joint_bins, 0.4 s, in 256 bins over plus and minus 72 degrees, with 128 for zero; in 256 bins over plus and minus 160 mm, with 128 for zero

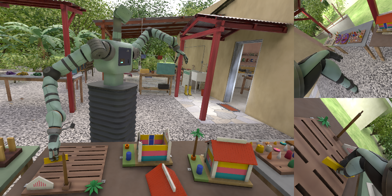R joints -48 38 11 87 18 -25 67, 47 -607 761, 0 0 -100, 58 -81 0, 2, tips 12 30 105, 18 43 106, 4 46 105. L joints -12 135 11 114 117 -42 49, 433 354 1231, 0 0 -100, -100 0 0, 81, tips 13 10 103, 18 -89 104, 3 -90 105. Torso joints 368. Base. Camera 679 -1042 1280, -35 90 -27, 92 38 6

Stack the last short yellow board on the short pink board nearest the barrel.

126 137 122 149 130 121 123 0 129 128 128 128 128 128 128 128 128 128 128 128 128 128 128 128 255 128 128 128 128 128 128 128 128 128 128 128 128 128
